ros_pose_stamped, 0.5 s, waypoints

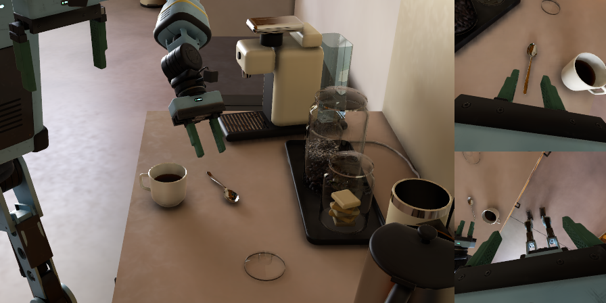R 432 6 366, 0 0 -100, 0 -100 0, 110. L 386 358 69, 69 -26 -67, -35 -94 1, 40. Camera 1152 -428 707, -58 64 -51, 73 68 2
right_pose: {position: {x: 0.4321, y: 0.0056, z: 0.3661}, orientation: {x: 1.000, y: 0.000, z: 0.001, w: 0.002}}
right_gripper: {position: 0.1100}
left_pose: {position: {x: 0.3859, y: 0.3583, z: 0.0686}, orientation: {x: 0.900, y: -0.159, z: 0.399, w: 0.076}}
left_gripper: {position: 0.0401}

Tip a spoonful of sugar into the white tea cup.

right_pose: {position: {x: 0.4321, y: 0.0057, z: 0.3660}, orientation: {x: 1.000, y: 0.000, z: 0.001, w: 0.002}}
left_pose: {position: {x: 0.3779, y: 0.3612, z: 0.1061}, orientation: {x: 0.900, y: -0.159, z: 0.398, w: 0.077}}
